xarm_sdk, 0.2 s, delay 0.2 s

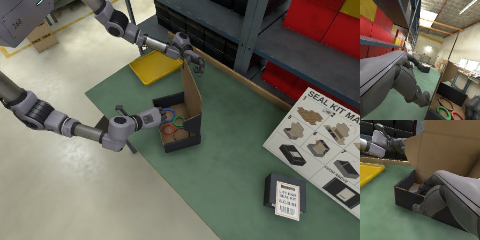R 458 -48 64, -8 52 -85, 84 50 23, 26, tips 15 26 124, 22 67 125, 5 68 125, -13 67 122, -33 68 109. L 594 133 153, 8 -91 -40, -91 9 -40, 42, tips 15 -7 119, 24 -86 121, 5 -44 74, -11 -40 66, -27 -38 59. Base. Camera 739 -502 841, -18 49 -85, 97 25 -6
right.set_servo_cartesian([457.5, -47.5, 64.4, 165.2, -28.1, 127.7])
right.set_gripper_position(234)
right.move_thumb(15.3, 26.1, 123.9)
right.move_index(22.3, 67.4, 125.3)
right.move_middle(5.0, 67.6, 125.4)
right.move_ring(-12.6, 67.3, 121.9)
right.move_little(-32.5, 68.3, 109.2)
left.set_servo_cartesian([593.6, 133.3, 153.0, -135.4, -55.7, -135.1])
left.set_gripper_position(376)
left.move_thumb(15.1, -7.3, 119.3)
left.move_index(24.2, -85.8, 120.6)
left.move_middle(5.0, -43.8, 74.1)
left.move_ring(-11.3, -40.0, 66.1)
left.move_little(-27.0, -37.6, 59.1)
base.move(0.0, 0.0, 0.0)

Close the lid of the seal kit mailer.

right.set_servo_cartesian([457.7, -47.4, 64.5, 165.2, -28.1, 127.7])
right.set_gripper_position(163)
right.move_thumb(15.3, 30.1, 123.9)
right.move_index(22.3, 62.4, 125.3)
right.move_middle(5.0, 62.5, 125.4)
right.move_ring(-12.6, 61.3, 121.9)
right.move_little(-31.5, 63.3, 109.2)
left.set_servo_cartesian([593.9, 133.6, 153.5, -135.7, -55.7, -134.7])
left.set_gripper_position(375)
left.move_thumb(15.2, -7.6, 119.0)
left.move_index(24.0, -85.8, 120.7)
left.move_middle(5.0, -43.1, 73.6)
left.move_ring(-11.3, -40.0, 66.2)
left.move_little(-27.1, -37.6, 59.2)
base.move(0.2, -0.1, 0.0)
